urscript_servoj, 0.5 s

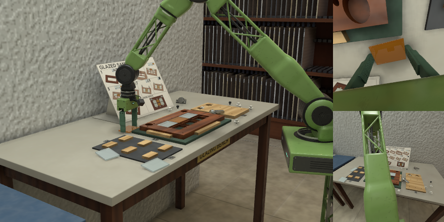R joints -2 42 104 0 35 19, 852 34 -1, 0 0 -100, 28 96 0, 82. Torso joints 558. Base. Camera 364 1616 497, 19 -95 -25, -98 -20 0
servoj([-0.0435, 0.7254, 1.8092, -0.0017, 0.6091, 0.3248])
rq_move(53)
set_torso([0.558])
set_base([0.000, 0.000, 0.0000])

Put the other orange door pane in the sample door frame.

servoj([-0.0390, 0.6907, 1.8316, 0.0025, 0.6061, 0.3213])
rq_move(68)
set_base([0.000, 0.000, -0.0003])
